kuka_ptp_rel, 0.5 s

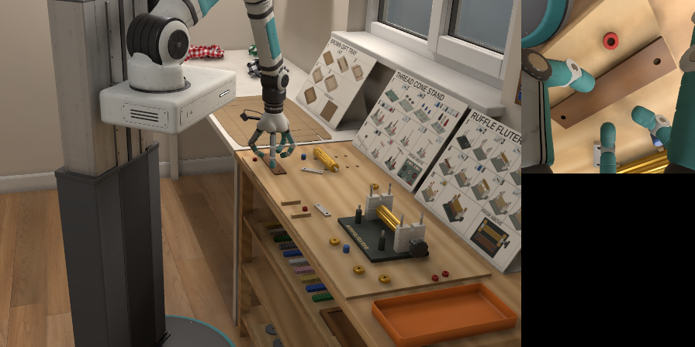R joints -78 56 102 -1 22 39, 163 494 38, 0 0 -100, 76 65 0, 52, tips 0 -34 135, 110 -36 132, 20 27 135, -20 28 135, -112 -37 129. Torso joints 767. Base. Camera 838 -1255 792, -35 85 -40, 92 39 3

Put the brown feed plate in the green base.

PTP_REL {A1 0.04, A2 4.49, A3 -3.05, A4 -0.03, A5 -1.33, A6 0.50}
GRIP(52.6)
